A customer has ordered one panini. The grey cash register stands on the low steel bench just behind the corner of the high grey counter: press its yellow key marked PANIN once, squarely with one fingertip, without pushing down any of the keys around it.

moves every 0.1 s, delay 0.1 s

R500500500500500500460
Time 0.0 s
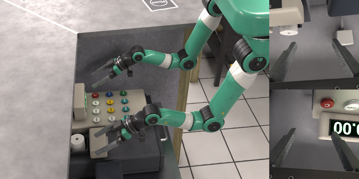C540 R450765573417554488514500401080e560743588 L463765474417554488514500401080e574743489

R504501493498500499460
R511503483494500499460
R519505471490500498460
R524506462486500497460
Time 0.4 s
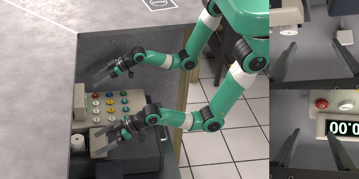C540 R453766568417554485514494401047e563744588 L463765474417554488514500401080e574743489

R526507457485500496460
R527508456484500495467
R528510456484500494500
R528510456484499493500
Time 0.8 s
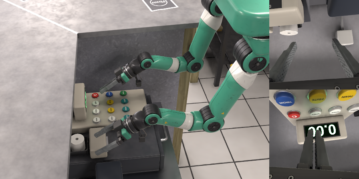C540 R463768553420555475512475404000e569745586 L463765474417554488514500401080e574743489

R525511460486499493500
R521510467489499494500
R514507479493500496500
R507503489496500498500
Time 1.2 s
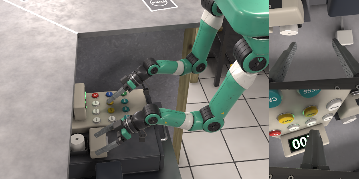C540 R471772540425557467510460409000e572746586 L463765474417554488514500401080e574743489

hold
hold
hold
R500501501
R500507501
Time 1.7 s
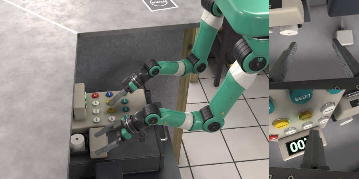C540 R471772539425557466510459409000e572746586 L463765474417554488514500401080e574743489

R500514502
R500518502
R500517501
R501514501
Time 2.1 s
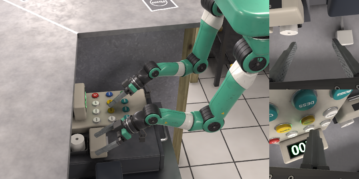C540 R471777540425557466510459409000e573746586 L463765474417554488514500401080e574743489

R501512500
R500509500
R500508500
R500506500
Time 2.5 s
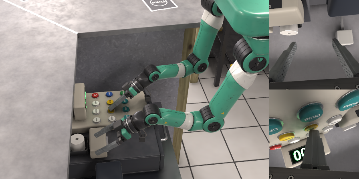C540 R471780540425557466510459409000e573746586 L463765474417554488514500401080e574743489

hold
hold
R500496500
R501486500
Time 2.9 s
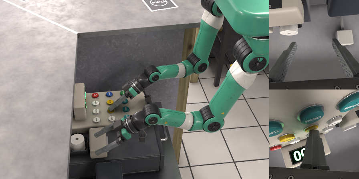C540 R471780540425557466510459409000e573746586 L463765474417554488514500401080e574743489

R503473501499500502500
R507463503498500505540
R517460507497500507540
R526461512497500507540
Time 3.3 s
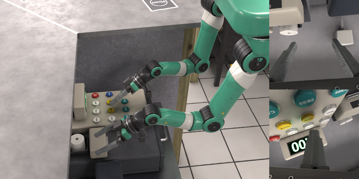C540 R474769541423553465512458410002e576747588 L463765474417554488514500401080e574743489

R535466515497500507540
R539472517497500507540
R539480517498500505540
R534486515498500504535
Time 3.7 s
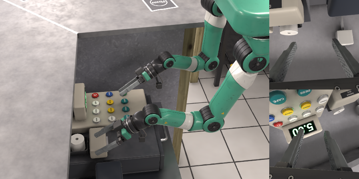C540 R487759547419546463515456412060e590747594 L463765474417554488514500401080e574743489

R521492510
R510497504
hold
hold
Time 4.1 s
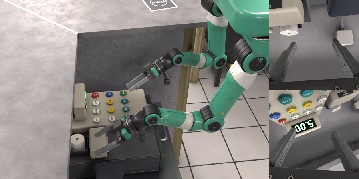C540 R492757550418543463516455412080e596746597 L463765474417554488514500401080e574743489

hold
hold
hold
hold
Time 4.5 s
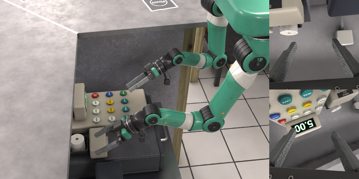C540 R492757550418543463516455412080e596746597 L463765474417554488514500401080e574743489

hold
hold
hold
hold
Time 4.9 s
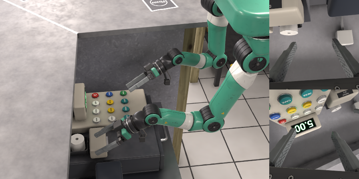C540 R492757550418543463516455412080e596746597 L463765474417554488514500401080e574743489

done
